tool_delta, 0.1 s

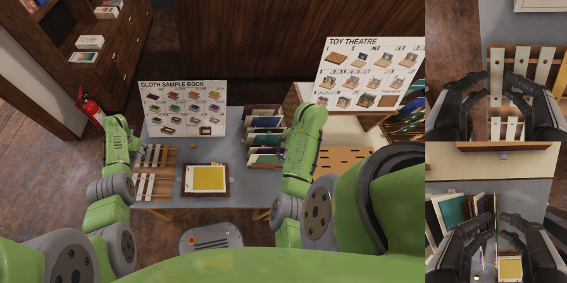R 308 694 342, 0 100 -2, 1 -2 -100, 12, tips 18 -14 147, 18 14 146, -18 14 147, -18 -14 147. L -377 817 397, 0 100 0, 100 0 -2, 29, tips 18 23 147, 18 -22 147, -18 -22 146, -18 22 146. Base. Head -10 60. Camera 1647, 0 87 50, 100 0 0

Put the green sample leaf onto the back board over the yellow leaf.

R500500514501500500501t500500500i500499500m500500500r500500500 L500499509500500500501t500500500i500500500m500500500r500501500 B500500500
